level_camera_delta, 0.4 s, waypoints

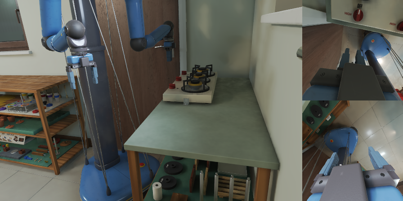R -306 209 903, 0 100 0, -73 0 -68, 94. L 116 223 1533, 0 100 0, -32 0 -95, 22. Base. Camera 384, -2 32 95, 100 7 0

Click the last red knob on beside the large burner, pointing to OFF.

done
